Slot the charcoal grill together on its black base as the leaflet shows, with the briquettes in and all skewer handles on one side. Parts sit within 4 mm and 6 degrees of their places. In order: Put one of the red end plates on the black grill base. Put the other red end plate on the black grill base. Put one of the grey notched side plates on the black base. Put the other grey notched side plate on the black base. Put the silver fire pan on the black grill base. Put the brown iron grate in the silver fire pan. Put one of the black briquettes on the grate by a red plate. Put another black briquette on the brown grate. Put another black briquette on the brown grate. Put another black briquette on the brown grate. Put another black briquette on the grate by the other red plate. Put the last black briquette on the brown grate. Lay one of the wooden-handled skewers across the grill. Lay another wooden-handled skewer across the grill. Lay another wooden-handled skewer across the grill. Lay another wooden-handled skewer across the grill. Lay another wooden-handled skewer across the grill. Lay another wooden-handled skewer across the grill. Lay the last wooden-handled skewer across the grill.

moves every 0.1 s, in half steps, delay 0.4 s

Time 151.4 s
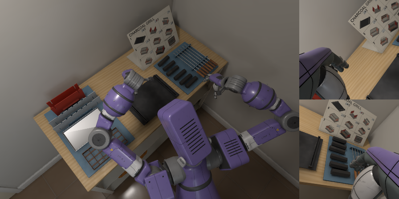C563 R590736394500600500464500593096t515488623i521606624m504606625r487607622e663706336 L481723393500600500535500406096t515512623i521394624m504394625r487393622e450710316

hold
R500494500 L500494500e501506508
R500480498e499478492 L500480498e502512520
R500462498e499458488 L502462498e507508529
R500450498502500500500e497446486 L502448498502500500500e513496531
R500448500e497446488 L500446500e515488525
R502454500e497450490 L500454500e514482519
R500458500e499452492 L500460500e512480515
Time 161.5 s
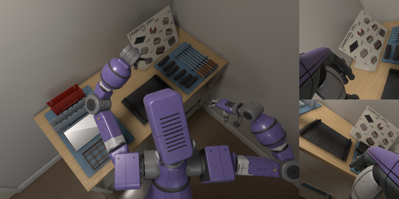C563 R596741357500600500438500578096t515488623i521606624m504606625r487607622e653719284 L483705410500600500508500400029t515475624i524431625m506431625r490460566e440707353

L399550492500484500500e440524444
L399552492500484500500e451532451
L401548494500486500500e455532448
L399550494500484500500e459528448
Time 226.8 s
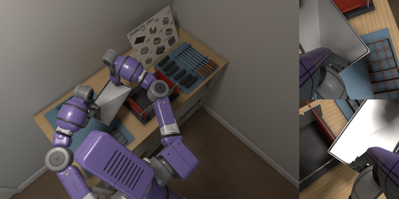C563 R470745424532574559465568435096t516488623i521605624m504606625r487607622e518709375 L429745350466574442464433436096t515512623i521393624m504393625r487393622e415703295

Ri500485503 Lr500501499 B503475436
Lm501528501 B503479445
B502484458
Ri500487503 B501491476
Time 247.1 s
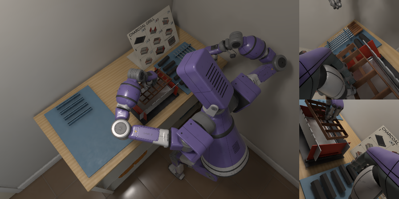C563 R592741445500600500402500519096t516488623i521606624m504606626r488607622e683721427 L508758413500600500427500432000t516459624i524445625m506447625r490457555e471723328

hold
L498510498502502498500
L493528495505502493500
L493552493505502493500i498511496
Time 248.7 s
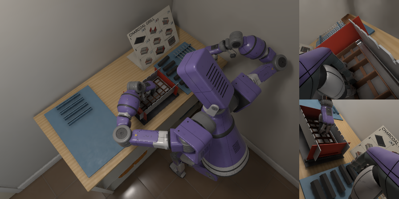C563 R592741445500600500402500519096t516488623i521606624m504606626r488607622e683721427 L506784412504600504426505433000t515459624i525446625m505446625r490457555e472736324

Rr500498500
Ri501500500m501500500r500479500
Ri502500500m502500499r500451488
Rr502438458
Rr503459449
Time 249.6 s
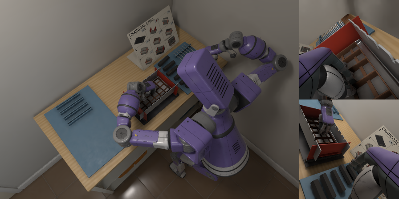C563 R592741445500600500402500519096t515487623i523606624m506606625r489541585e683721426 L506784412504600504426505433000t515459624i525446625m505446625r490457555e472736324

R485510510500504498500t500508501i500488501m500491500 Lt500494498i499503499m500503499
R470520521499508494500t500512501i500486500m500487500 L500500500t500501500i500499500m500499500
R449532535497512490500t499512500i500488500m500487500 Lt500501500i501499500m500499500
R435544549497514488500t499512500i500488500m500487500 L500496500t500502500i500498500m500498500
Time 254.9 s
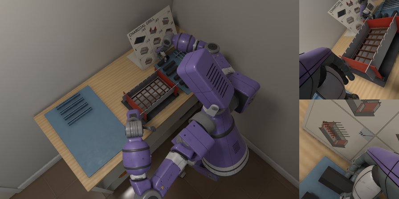C563 R530795491532591473432542560027t515527624i524569625m506569625r490541559e599734458 L487740344500600500516500401028t515475625i523432626m506432626r490460566e502721253

R500408498500498500500
R499396490500494500500e501448506
R498394480500486500500e502446504
R498408464500476500500
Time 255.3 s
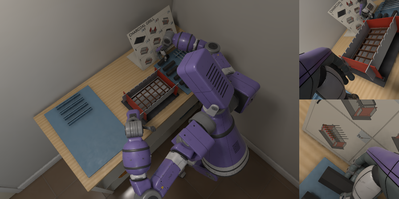C563 R530789491532591473432542560027t515527624i524569625m506569625r490542558e600730458 L487740344500600500516500401028t515475625i523432626m506432626r490460566e502721253

R495424452500468502500
R494452444500464502500
R496478444500464502500
R496492444500464502500
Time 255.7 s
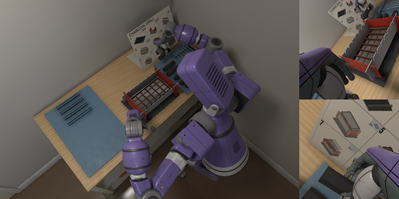C563 R530769489533591475428542555027t515527624i524569625m506569625r490542558e601721459 L487740344500600500516500401028t515475625i523432626m506432626r490460566e502721253

R496498444500462502500
R494500442500462502500
R494500442498462502500
R496500442498464502500e506498501
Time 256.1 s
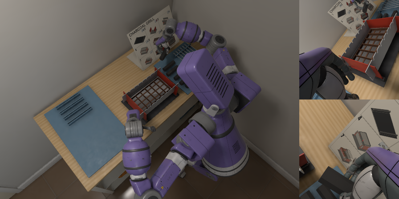C563 R529760478537592485415540535027t515527624i524569625m506569625r490542558e604719460 L487740344500600500516500401028t515475625i523432626m506432626r490460566e502721253

R496500442498462504500
R498498442498462504500
R496496444498464502500
R496500444500462502500
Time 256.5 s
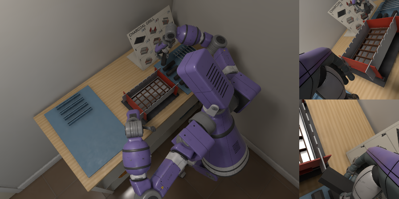C563 R528760466538592496408538511027t515527624i524569625m506569625r490542558e605720460 L487740344500600500516500401028t515475625i523432626m506432626r490460566e502721253

R496500442498462502500
R496500442498462502500
R496500444498462502500
R496500444498462504500
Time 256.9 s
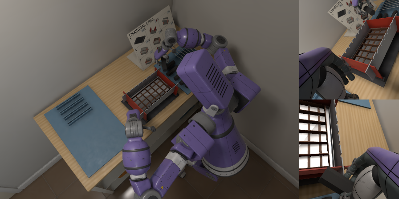C563 R527760454536593506408536486027t515527624i524569625m506569625r490542558e604721460 L487740344500600500516500401028t515475625i523432626m506432626r490460566e501721253

R498500442498464502500
R499500446498464502500
R497502448496466502500e485500495
R498502458496472502500
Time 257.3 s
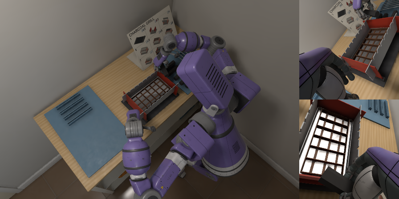C563 R526760443531594515415535460027t515527624i524569625m506569625r490542558e601722459 L487740344500600500516500401028t515475625i523432626m506432626r490460566e501721253

R499504472498482500500
R501504486500490500500
hold
L500500500
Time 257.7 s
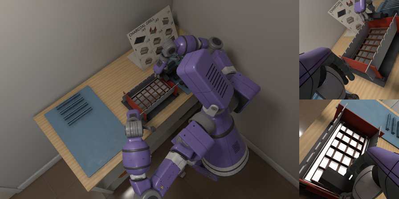C563 R525760432525595520427532440027t515527624i524569625m506569625r490542558e598722458 L487740344500600500516500401028t515475625i523432626m506432626r490460566e502721253

hold
R500502500
R498516500500502498500
R498534500
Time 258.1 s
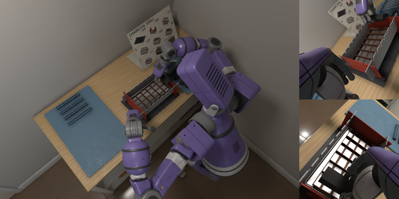C563 R525761429523595522431532435027t515527624i524569625m506569625r490542558e597723458 L487740344500600500516500401028t515475625i523432626m506432626r490460566e502721253

R498554498502500498500
R500564500
R500560500
R500546500
R500534500
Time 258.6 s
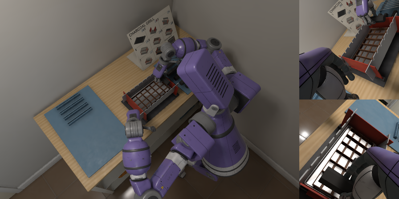C563 R525765429524595522431533436027t515527624i524569625m506569625r490542558e597726458 L487741344500600500516500401028t515475625i523432626m506432626r490460566e502721253

R500526500
R500514500
hold
hold
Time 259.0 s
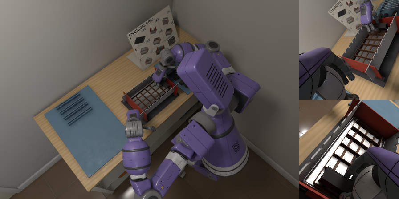C563 R525777429525594523431533436027t515527624i524569625m506569625r490542558e598731458 L487740344500600500516500401028t515475625i523432626m506432626r490460566e502721253

R500500498t500504499m500498499
R498498496t500501500i500499500m500499500
R495498494t500499500i500501500m500501500
R495498494t500499500i500502500
Rt500498500i500503500m500502500
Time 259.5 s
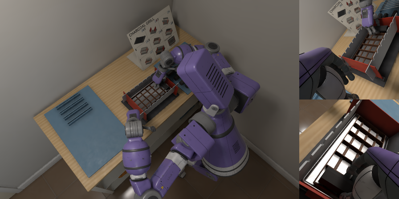C563 R525779429524594523431533436027t515527624i523569625m506569625r490542558e598732458 L487740344500600500516500401028t515475625i523432626m506432626r490460566e502721253

Rt500497500r500499502
Ri500501500r500499505
Rr500499506
Rr500499505
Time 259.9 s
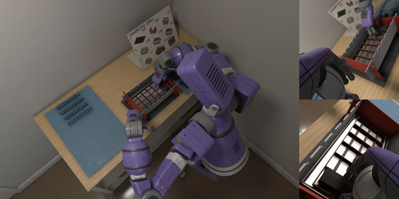C563 R524779428524594523431533436029t515526624i523570625m506569625r490542558e597732457 L487740344500600500516500401028t515475625i523432626m506432626r490460566e502721253

Rr500500503
Rt500503500i500497500m500497500r500500502
R500500502496500504500t500505500i500495500m500495500
R502502504493500509500i500495500
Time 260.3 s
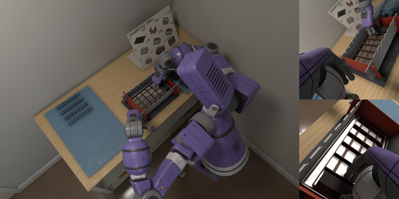C563 R524779428524594523431533436033t515523624i524571625m506571625r490541563e597732457 L487740344500600500516500401028t515475625i523432626m506432626r490460566e502721253

R504504504489500511500t500504500i500495500m500495500
R504504502489500511500t500501500i500499500m500499500
Rt501505499i500498499m500499499r500500498e519500504
Rr500500497
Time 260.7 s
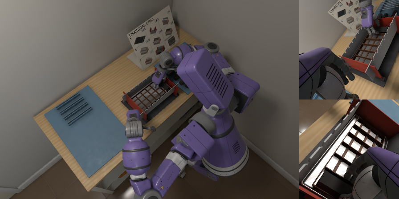C563 R524779429523595521430531435026t515526624i524568626m506567625r490540566e599733458 L487741344500600500516500401028t515475625i523432626m506432626r490460566e502721253

Rt500506498i500497499m500497499
Rt500505499r500500497
Rt500504499r500500497
hold
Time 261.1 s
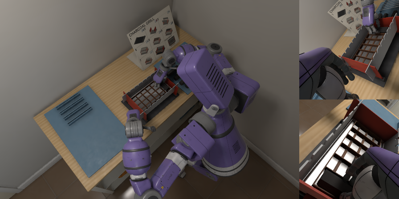C563 R525780429517597516429523434021t515528624i524565625m506565625r490541565e603734459 L487740344500600500516500401028t515475625i523432626m506432626r490460566e502721253

Rr500501498
hold
Rt500503500i500499500m500498500
R500500500t500501500m500499500
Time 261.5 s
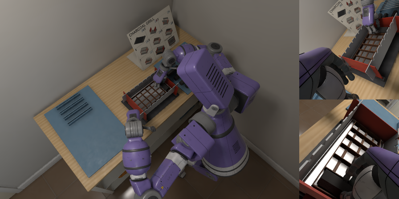C563 R525780429517597516429523434020t515529624i524563625m506565625r490541561e603734459 L487741344500600500516500401028t515475625i523432626m506432626r490460566e502721253

R500498500t500499500i500501500m500501500r500499501
R498490498i500502500m500502500
R496478496t500498500i500503500m500503500
R496462496t500497500i500503500m500503500
R498450500500502500500t500491500i500509500m500508500r500500503
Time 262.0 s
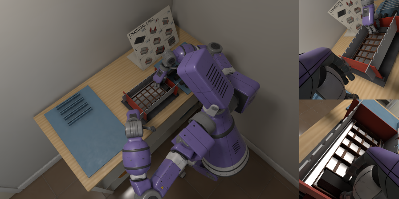C563 R525780429517597516429523434020t515529624i524563625m506565625r490542559e602734459 L487740344500600500516500401028t515475625i523432626m506432626r490460566e502721253

R501430508500508500500m500508500r500500504
R504418518500516500500r500500504
R509436531502526498500i500503500r500500503
R512460543504536496500
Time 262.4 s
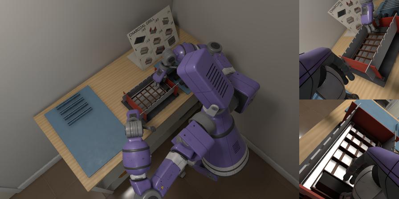C563 R524774428517597516429523434026t515526624i524567625m506568625r490541560e601731459 L487740344500600500516500401028t515475625i523432626m506432626r490460566e502721253

R513482547503540494500
R513494547503538494500e520484504
R513500547502540496500e522486504
R513500549502540496500
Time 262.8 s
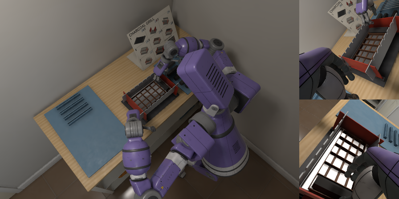C563 R525760433520597514420524445041t515519624i524575625m507575625r490540565e604724460 L487740344500600500516500401028t515475625i523432626m506432626r490460566e502721253

R513500547502538496500
R513500547501540494500
R513500547501540494500
R513500549501540494500
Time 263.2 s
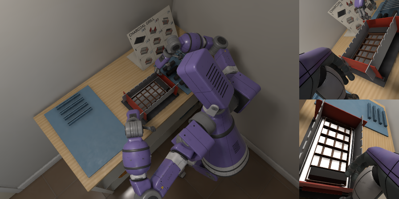C563 R529759443527596508409528471041t515519624i524575625m507575625r490540566e608722460 L487740344500600500516500401028t515475625i523432626m506432626r490460566e502721253

R513500547502538496500
R515500547501538494500
R515500547499538494500
R513500549499540494500
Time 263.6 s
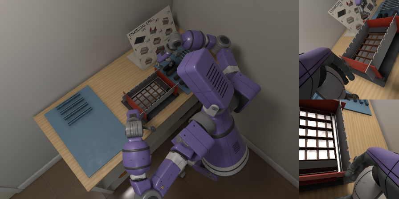C563 R531758452532595501405532498041t515519624i524575625m507575625r490540566e611721461 L487740344500600500516500401028t515475625i523432626m506432626r490460566e502721253

R513500549500540496500e508490501
R513502549500540496500
R515504549498540496500
R515510547497538494500
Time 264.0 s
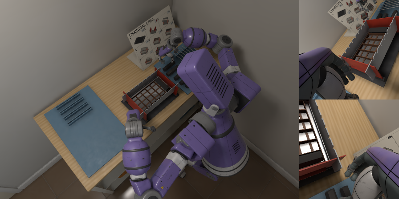C563 R535758462535593491410536524041t515519624i524575625m507575625r490540566e613720461 L487740344500600500516500401028t515475625i523432626m506432626r490460566e502721253

R515536547497538494500
R514562543498536496500
R512586535500528498500
R508598523500518498500e504532500
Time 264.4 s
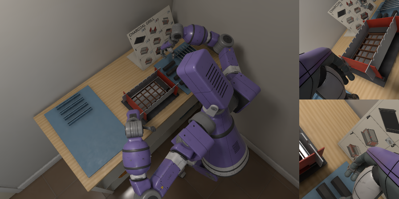C563 R538759471533592479422539548041t515519624i524575625m507575625r490540566e614719461 L487740344500600500516500401028t515475625i523432626m506432626r490460566e501721253

R503586510500508498500
R502562504500504500500
R500532500
hold
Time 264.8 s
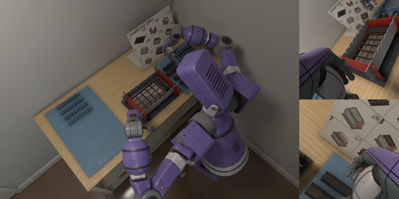C563 R540773479530591471435542564041t515519624i524575625m507575625r490540566e615725461 L487740344500600500516500401028t515475625i523432626m506432626r490460566e502721253

hold
hold
R500512500
R498524500
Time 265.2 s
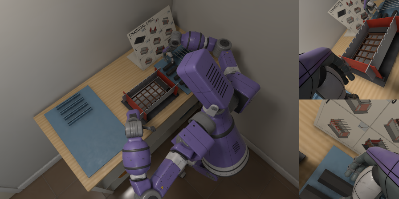C563 R541784480529591470437542565041t515519624i524575625m507575625r490540566e615728461 L487741344500600500516500401028t515475625i523432626m506432626r490460566e502721253

R498538500
R498544500
R500542500
R502532500
R502518500
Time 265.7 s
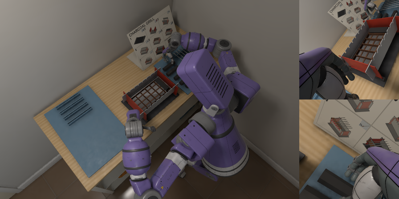C563 R540787480529591470437542566041t515519624i524575625m507575625r490540566e615730461 L487740344500600500516500401028t515475625i523432626m506432626r490460566e502721253

hold
hold
Rt500503501i500499501m500498501
Rt500508500i500493500m500492500
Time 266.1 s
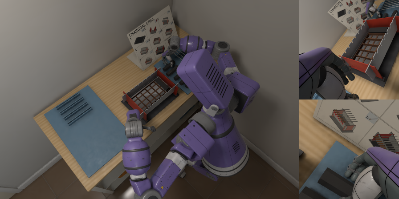C563 R540795480530591470437542565041t515519624i524575625m507575625r490540566e615733460 L487740344500600500516500401028t515475625i523432626m506432626r490460566e502721253

Rt500504500i500495501m500495500
Rt500506499i500498500r500500499
Rt500507499i500498500m500498499r500500497
Rt500501500i500497500m500498500r500500501
Rt500497500i500495500m500500501
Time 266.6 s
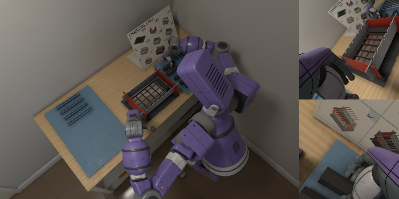C563 R541795480529591470437542565030t515524624i524570625m507570625r490540566e615733460 L487740344500600500516500401028t515475625i523432626m506432626r490460566e502721253

Rt500501500i500499500m500499500r500500502
Rt501508498i499499499m500497499r500500498
Rr500500497
Ri500497499m500497499r500500497
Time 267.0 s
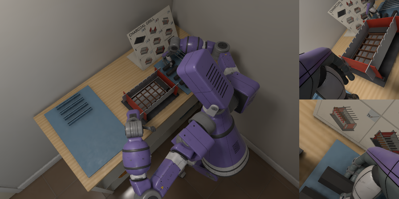C563 R541795480529591470437542565029t515525624i524568626m507569625r490540566e615733460 L487740344500600500516500401028t515475625i523432626m506432626r490460566e502721253

Rt500506499r500500497
Rr500500497
Rr500500497
hold
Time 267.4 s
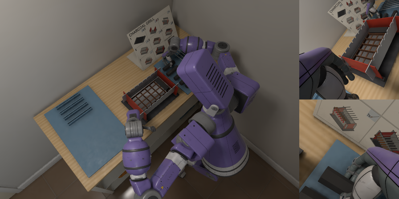C563 R541795480529591470437542565027t515527624i523569625m507569625r490540563e615733460 L487740344500600500516500401028t515475625i523432626m506432626r490460566e502721253

R500496500r500501498
R500478500
R498454500
R498424498500498500500r500501499
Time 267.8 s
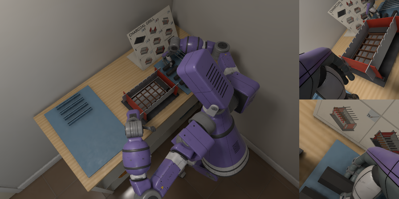C563 R541795480529591470437542565026t515527624i524569625m507569625r490540560e615733460 L487740344500600500516500401028t515475625i523432626m506432626r490460566e502721253

R498404496500496500500e498454504
R495390490502492502500
R492390479502484502500
R488412465502474502500
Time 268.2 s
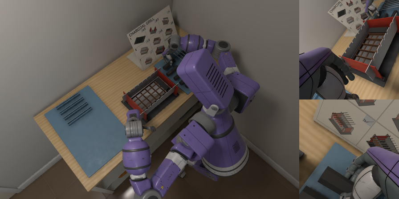C563 R540786480529591470437542565026t515527624i524569625m507569625r490542558e615730461 L487740344500600500516500401028t515475625i523432626m506432626r490460566e502721253

R481434454502466504500
R479462448502462504500
R479482446503460506500
R483496447503460506500
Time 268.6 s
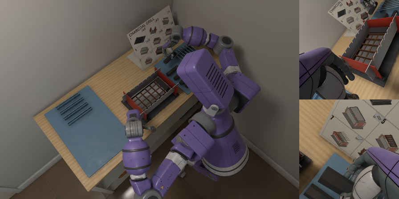C563 R539765476531592475429540558026t515527624i524569625m507569625r490542558e615721461 L487740344500600500516500401028t515475625i523432626m506432626r490460566e502721253

R483500447501460506500
R481500448501462506500e492500499
R481500446501460506500e490498499
R481498448501460506500
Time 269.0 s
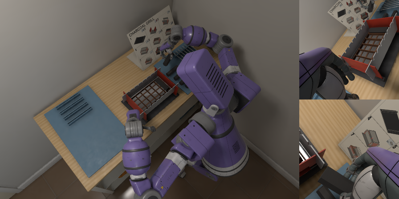C563 R535760465533593487414536537026t515527624i524569625m507569625r490542558e613720461 L487741344500600500516500401028t515475625i523432626m506432626r490460566e502721253

R483500447499462506500
R481498450499462508500
R483500447499462506500
R483500447499462506500
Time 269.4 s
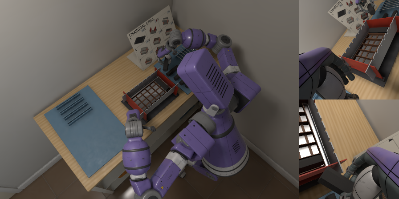C563 R530760455532595497406532511026t515527624i524569625m507569625r490542558e611721461 L487741344500600500516500401028t515475625i523432626m506432626r490460566e502721253

R483500449499462506500
R483500449497460506500
R483498449497462506500
R481500450497462506500
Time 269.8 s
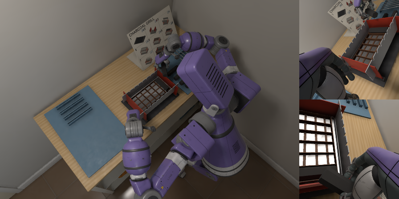C563 R526760444527596505405527484026t515527624i524569625m507569625r490542558e607722460 L487740344500600500516500401028t515475625i523432626m506432626r490460566e502721253

R483500449497462506500e471502493
R483502449497462506500e471502493
R483502453496464504500
R486508461496470502500
